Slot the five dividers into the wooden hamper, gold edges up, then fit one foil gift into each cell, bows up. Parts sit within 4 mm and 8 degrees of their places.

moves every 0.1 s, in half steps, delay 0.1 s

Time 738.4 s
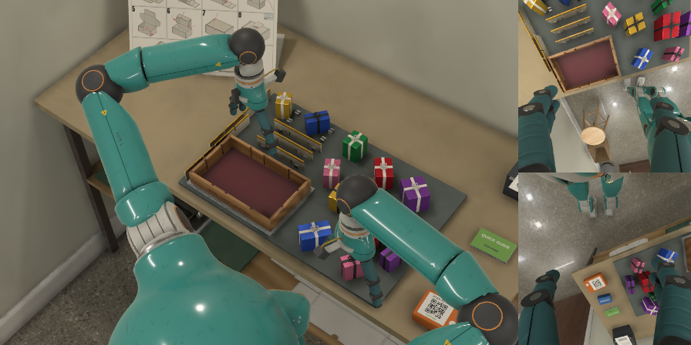C551 R525839462500600501450499586126t500425646i512574647m488574647e569785401 L479832550500600500550500413126t500575645i512426647m488426647e406785538

hold
B502502504
B508508513
B516517525
B522524535
B527530543
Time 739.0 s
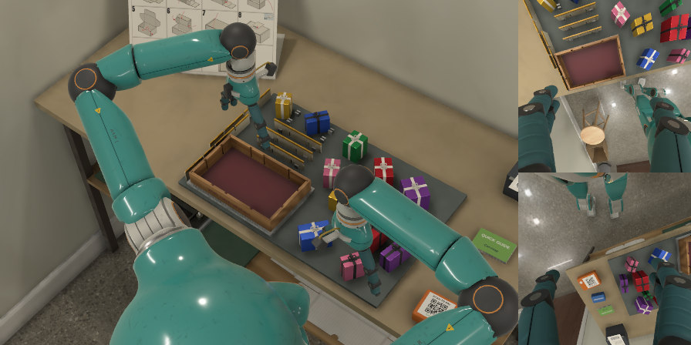C551 R524838471500600501445499584126t500425646i512574647m488574647e570785409 L473832556500600500555500416126t500575645i512426647m488426647e402785540

B529533547
B529533548
B527530545
B523525538
B517518528
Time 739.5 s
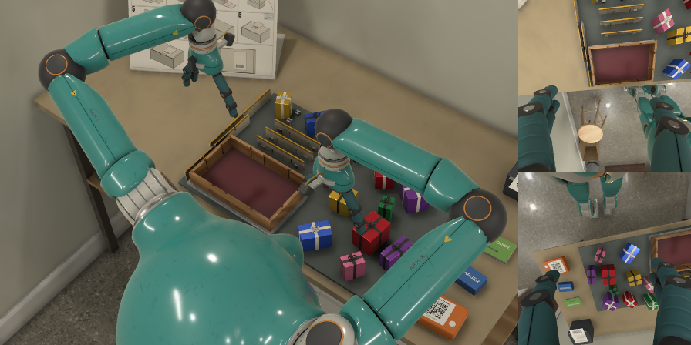C551 R517839504499600501432499573126t500425646i512574647m488574647e573785450 L452832579500600499568499427126t500575645i512426647m488426647e385785550

B509510516
hold
hold
hold
hold
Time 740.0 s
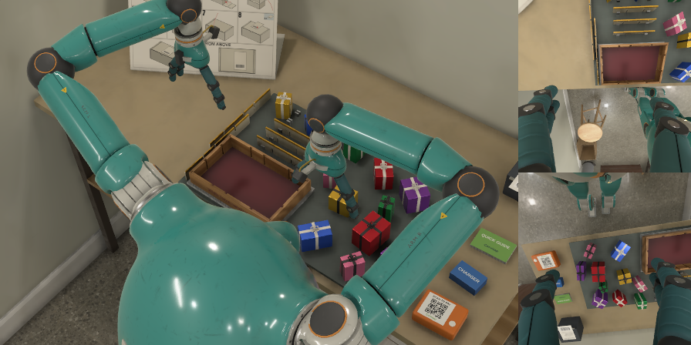C551 R515839510500600501429499570126t500425646i512574647m488574647e573785463 L447832583500600500571499429126t500575645i512426647m488426647e379785553

hold
hold
hold
hold
hold
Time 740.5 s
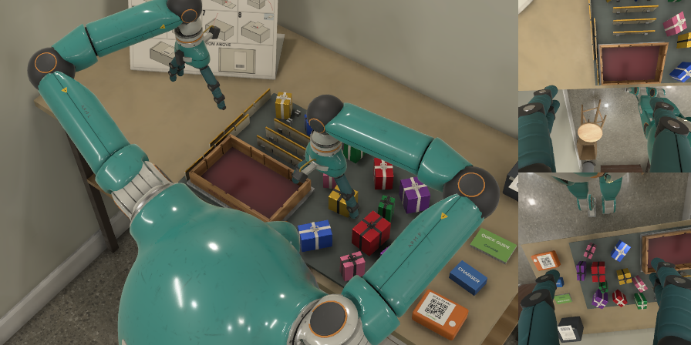C551 R515839510499600501429499570126t500425646i512574647m488574647e573785462 L447832583500600500571499429126t500575645i512426647m488426647e380785553

hold
R518500483 L500502500t500492500i500508500m500508500
R539500460 Lt500488500i500512500m500512500
R560500440 Lt500489500i500511500m500511500
R573500428 Lt500491500i500511500m500511500
R579502424 Lt500493500i500511500m500511500
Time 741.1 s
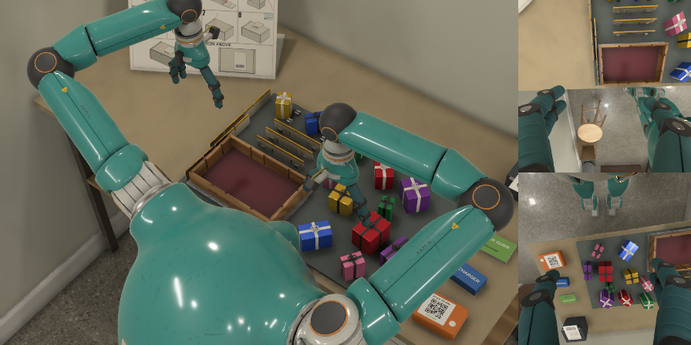C551 R520839505500600501429499570126t500425646i512574647m488574647e579786454 L447833583500600499571499429113t500566646i512436647m488436647e379785552

R578502422 Lt500494500i500511500m500511500
R578500422e538504384 Lt500494500i500511500m500511500
R578500422498500501500e528502378 Lt500494500i500511500m500511500e500498500
R578500422 Lt500493500i500511500m500511500
R580502422 Lt500492500i500511500m500511500
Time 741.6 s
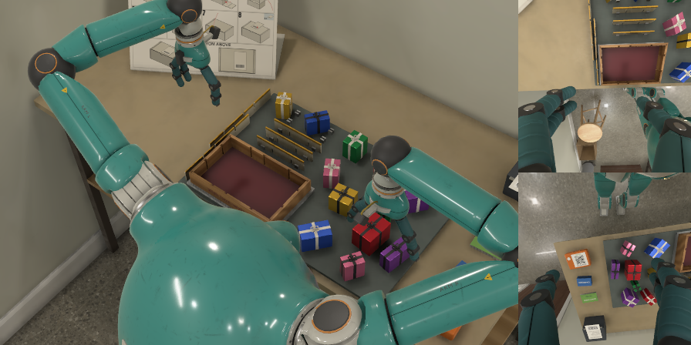C551 R544839481499600502429498570126t500425646i512574647m488574647e591788423 L447832583501600500571499429084t500554646i512453647m488453647e379785553

R579500424 Lt500491500i500512500m500512500
R573502428 Lt500491500i500512500m500512500
R559502442 Lt500491500i500512500m500512500
R543500459 Lt500491500i500513500m500513500
R523500479 Lt500489500i500513500m500513500
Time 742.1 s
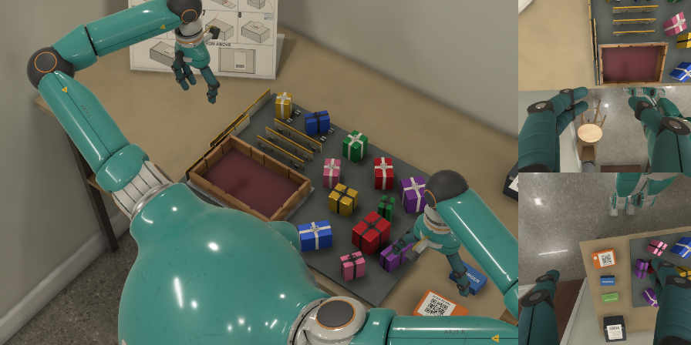C551 R562839463499600501429499570126t500425646i512574647m488574647e590789392 L447832583500600500571499429058t500543646i512468647m488468647e379785552

Lt500488500i500511500m500511500
Lt500487499i500506499m500506499
Lt500487499i500504499m500504499
L500500500t500493500
L500502500t500496499i500506499m500506499
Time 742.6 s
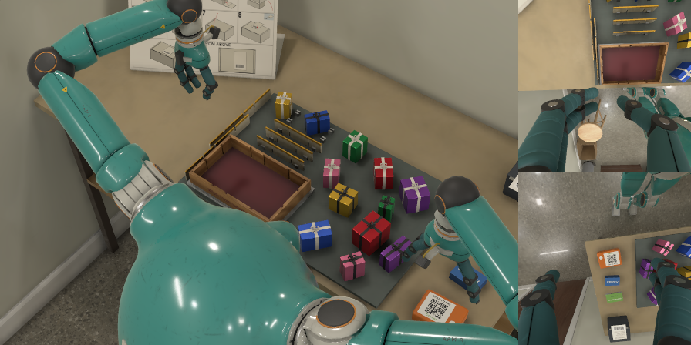C551 R566839459500600501429499570126t500425646i512574647m488574647e589789388 L447833583500600500571499429024t500524646i512484646m488484646e379785552

L501504504499500498500t500498500i500501500m500501500
L503508510497498497500t500496499i500501500m500501500
L504514513495496495500t500489497i500505498m500505498
L507520517494496493500t500499500i500499500m500499500e503516510
L508524521492494492500t500497499i500502499m500502499e506516513
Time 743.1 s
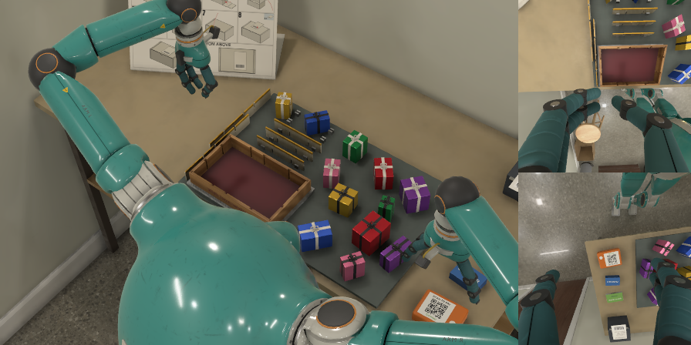C551 R566839459500600501429499570126t500425646i512574647m488574647e589789388 L447834585503600497572496430012t500517644i512487646m488487646e380787553

L513528523491494490500t500502502i500496502m500496502e506522515
L516532527491494490500i500497501m500497501e509524518
L517540531489494491500e514526521
R500500500 L520542534491494490500e519528524
L524550533490496493500e522526525
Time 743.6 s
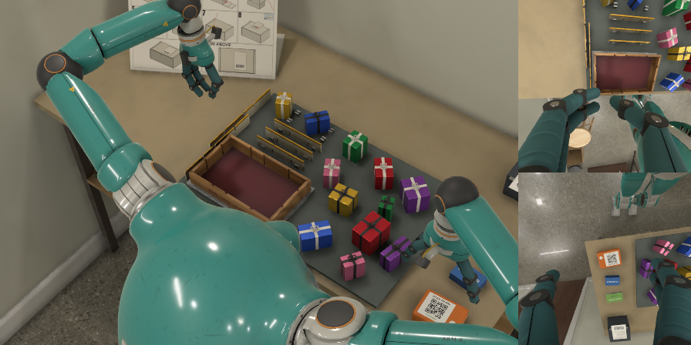C551 R566839459500600501429499570126t500425646i512574647m488574647e589789388 L451842591511599489575484435013t500516646i512486646m488486646e382793558

Re501502498 L526550532492496494500e527522524
L529552531492496494500e532524526
L530552533495496495500e534518524
L530556533496498499500e540518526
L530554533498498501500e545514527
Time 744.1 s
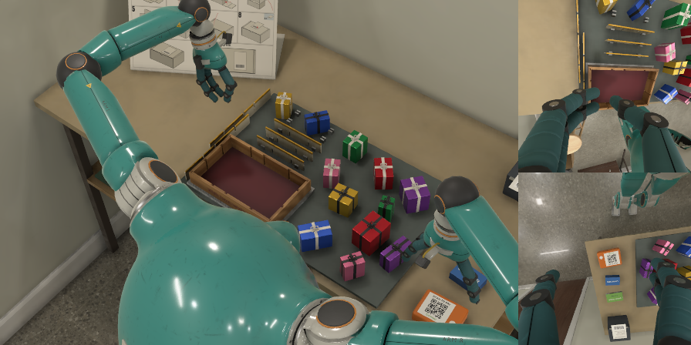C551 R566839459500600501429499570126t500425646i512574647m488574647e589789388 L459856600518597481576474440014t500516646i512485646m488485646e390800565

L530550533501498502500e546508525
L528544534504500505500e550502522
L526536534506502507500e551496519
L523530537507502509500e552492517
L516528537508500508500e548492516
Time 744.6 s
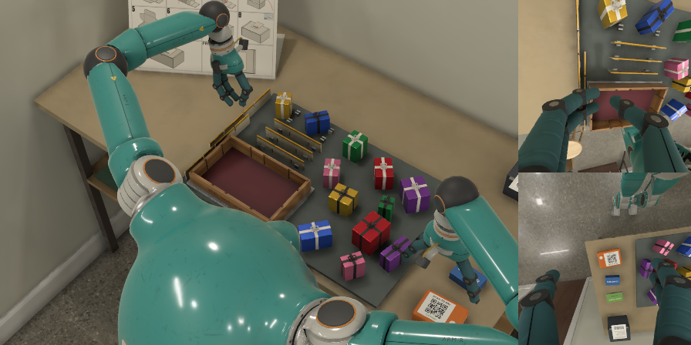C551 R566839459500600501429499570126t500425646i512574647m488574647e589789388 L467869609515597481577477440014t500516646i512485646m488485646e403802571

L515518539511500509500e544488510
L511508539513502509500e541484507
L508502537513504509500e539484506
L504498536513502509500e532484504
L503498532513502509500e528486503
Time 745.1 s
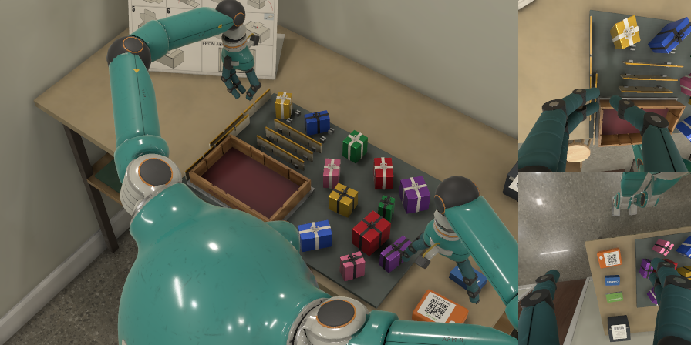C551 R566839459500600501429499570126t500425646i512574647m488574647e589789388 L470873620506599490577489437014t500516646i512485646m488485646e415798574

L502494529512502507500e523484500
L502492522509502504500e518486499
L500494516507500502500e515490502
L499496511503500503500
hold
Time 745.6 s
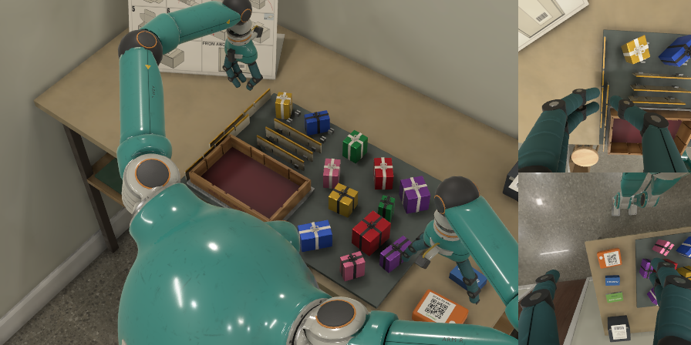C551 R566839459500600501429499570126t500425646i512574647m488574647e589789388 L471871627501600499577499436014t500516646i512485646m488485646e421795574

hold
L500500500
hold
hold
L500514500
L500532500
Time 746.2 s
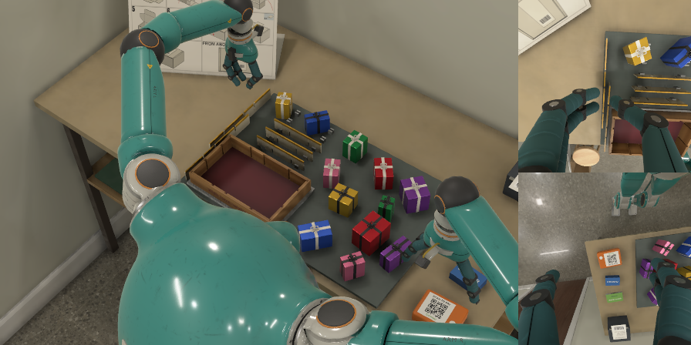C551 R566839459500600501429499570126t500425646i512574647m488574647e589789388 L471871628500600500577500436014t500516646i512485646m488485646e422795574

L500554500
L500570500
L499568498
L499552498502500499500
L500528500
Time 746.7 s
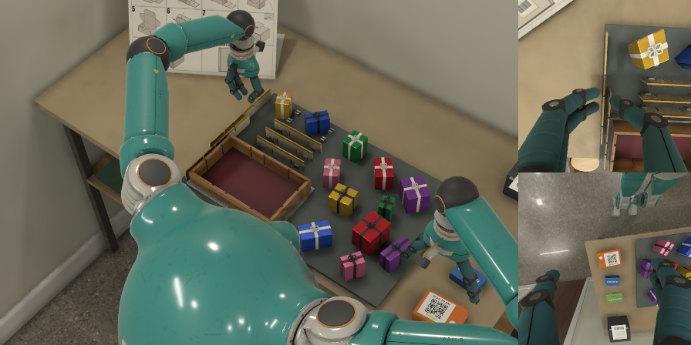C551 R566839459500600501429499570126t500425646i512574647m488574647e589789388 L471886628500600499577500436014t500516646i512485646m488485646e424802575

hold
hold
L499516502
L499534504
L501540502
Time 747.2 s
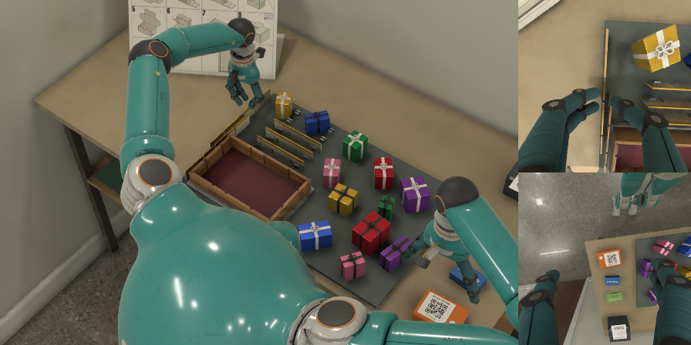C551 R566839459500600501429499570126t500425646i512574647m488574647e589789388 L471890628500600500577500436014t500516646i512485646m488485646e425804576

L501532502
L501520502
hold
hold
hold
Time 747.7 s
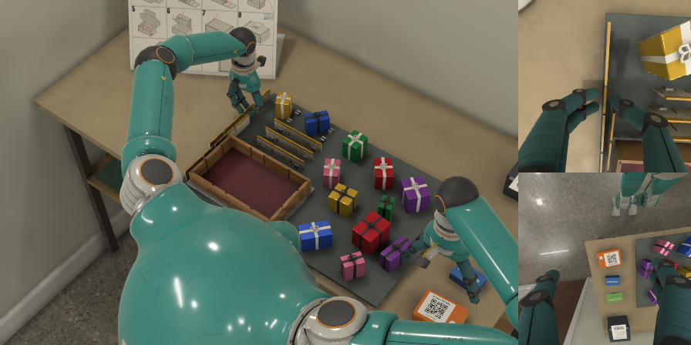C551 R566839459500600501429499570126t500425646i512574647m488574647e589789388 L471897628500600500577500436014t500516646i512485646m488485646e427808576

Lt500495500i500504500m500504500
hold
Lt500495500i500504500m500504500
Lt500495500i500505500m500505500
Lt500495500
Lt500495500i500505500m500505500
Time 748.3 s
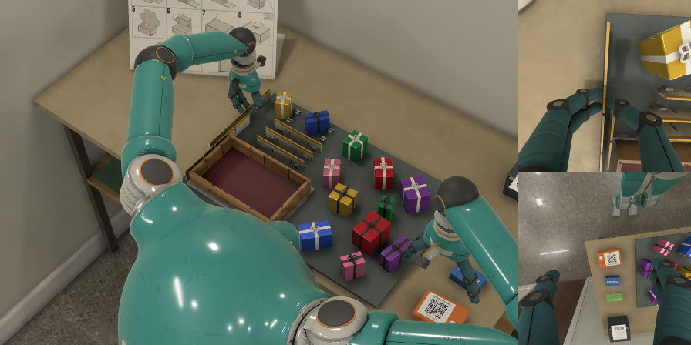C551 R566839459500600501429499570126t500425646i512574647m488574647e589789388 L471897628500600500577500436002t500509646i512490647m488490647e427808576

L500486500t500499500i500501500m500501500
L499462498t500492495i500506497m500506497
L499436490500496500500t500483491i500512494m500512494
L497418474500488500500t500478487i500516492m500517492
L491428446498472501500m500516492e453438486
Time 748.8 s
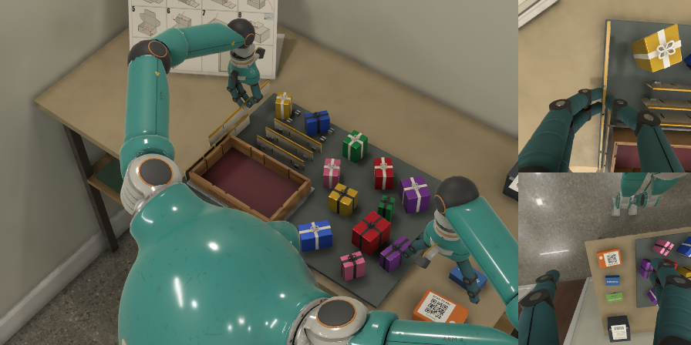C551 R566839459500600501429499570126t500425646i512574647m488574647e589789388 L471887627500600500578500438000t500507645i512492646m488492646e424804576

L489462416498448501500i500516492e448446483
L488490404497432503500
L488498406497424503500m500516492
L490500411497422503500
L489500416499420502500
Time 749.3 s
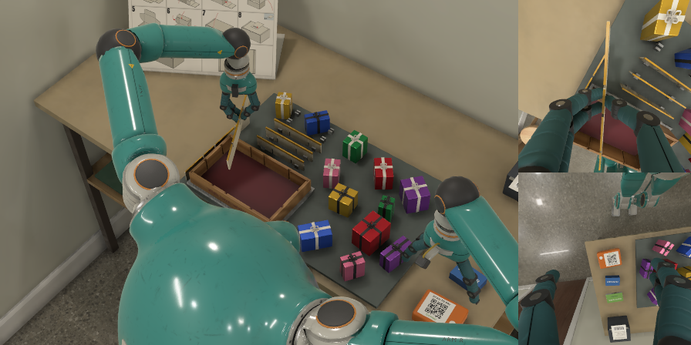C551 R566839459500600501429499570126t500425646i512574647m488574647e589789388 L467880604498600499599501488000t500506645i512492646m488492646e411791571

L489500416499420504500
L489500414497420505500e476486488
L487502410497422505500e478484487
L488504404499424504500
L489510414499438504500
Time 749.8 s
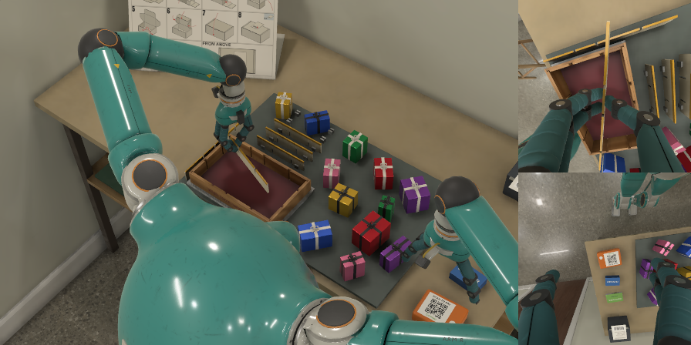C551 R566839459500600501429499570126t500425646i512574647m488574647e589789388 L464880581496600496582505557000t500506645i512492646m488492646e402787567

L492516440499458502500
L495516466499476502500
L498508486
hold
hold
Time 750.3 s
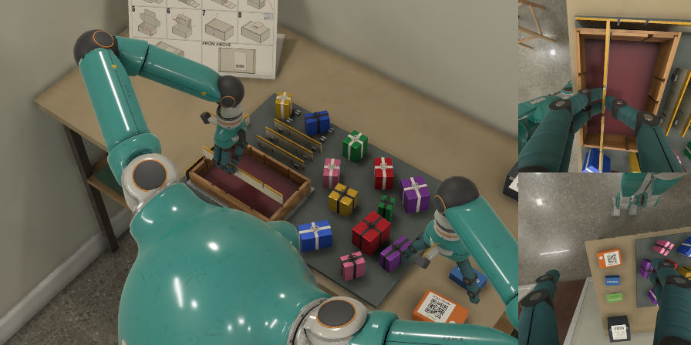C551 R566839459500600501429499570126t500425646i512574647m488574647e589789388 L462883569495600495563507577000t500506645i512492646m488492646e400787567

L499510502496500495500
L497520505493500491500
L497520503495500495500
L499512502
L500506500
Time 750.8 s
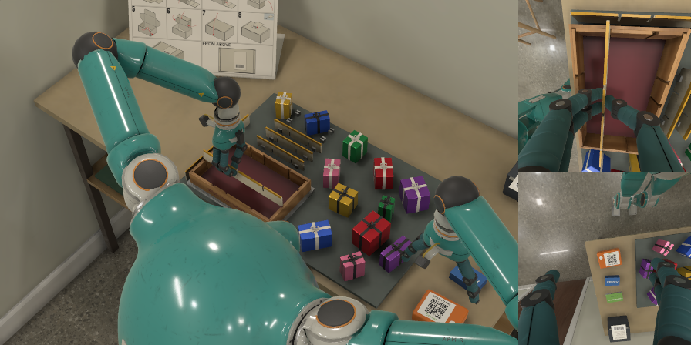C551 R566839459500600501429499570126t500425646i512574647m488574647e589789388 L462887569499600491564508577000t500506645i512492646m488492646e399789567

L500504500
L500506500
L500508500502500501500
L500512500
L500516500501500502500t500481489m500517491
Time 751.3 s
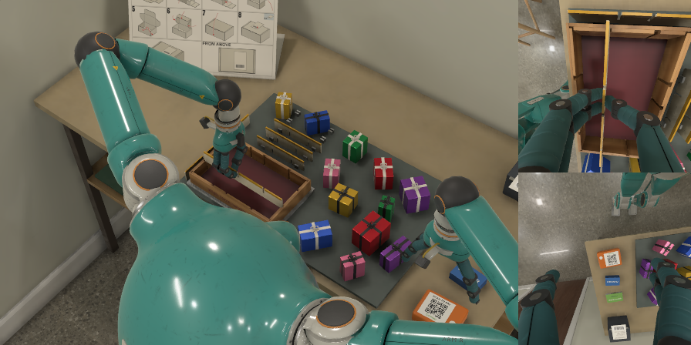C551 R566839459500600501429499570126t500425646i512574647m488574647e589789388 L462888569498600492564507577000t500506645i512492646m488492646e400789567

L500522500501500502500
L500528500
L500526500
L500522500
L500516500
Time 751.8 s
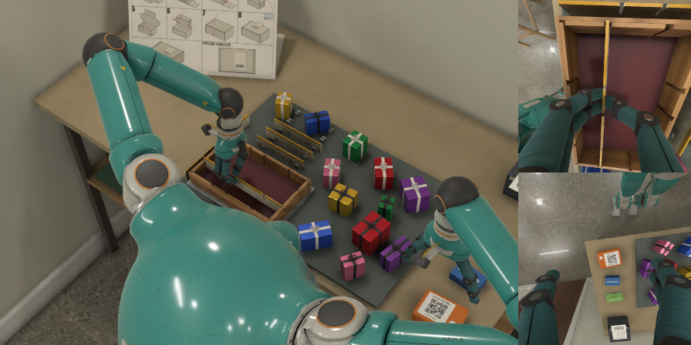C551 R566839459500600501429499570126t500425646i512574647m488574647e589789388 L462895569497600493564508577000t500506645i512492646m488492646e404791569

L500510500
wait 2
Lt500490495i500509496m500509496
L500500500t500499500i500501500m500501500
Lt500501500i500499500m500499500
L500496500t500503500i500497500m500497500
L501476504t500504499i500497499m500497499
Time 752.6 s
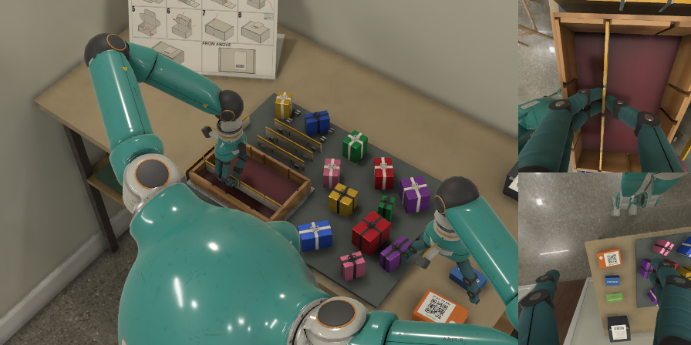C551 R566839459500600501429499570126t500425646i512574647m488574647e589789388 L462896569497600493564507577000t500508645i512491647m488491646e404792570

L501458512500494500500t500508500i500494500m500493500
L499458542501470502500m500495500e489480491
L496472569501444504500
L498486575503428503500
L498496567503424503500
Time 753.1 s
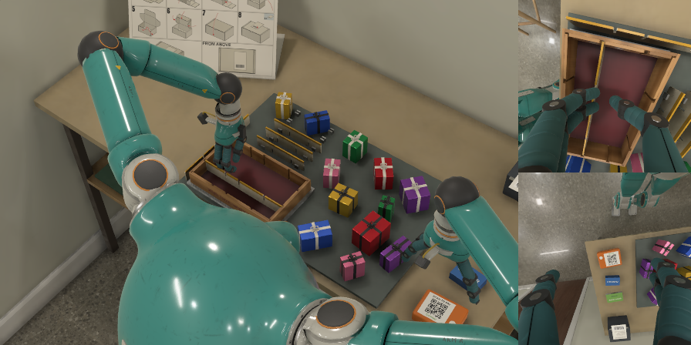C551 R566839459500600501429499570126t500425646i512574647m488574647e589789388 L462888578498600492545508589014t500516645i512485647m488485646e402789568

L499498563505424503500
L500498558505424503500
L499500556505422503500e516498506
Re498494499 L498502559507422502500e521498507
L499502565507424502500e521502507
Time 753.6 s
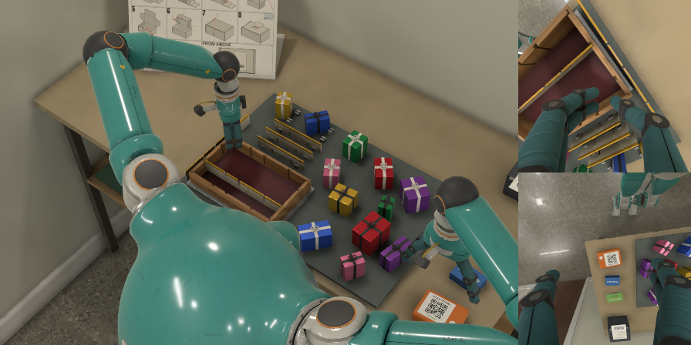C551 R566839459500600501429499570126t500425646i512574647m488574647e589789388 L461887593500600494482506598015t500516645i512484647m488485646e405790569

L500502566506426500500e523504508
L498510559504440501500
L499510548504458501500
L499506527504478501500
L500504508
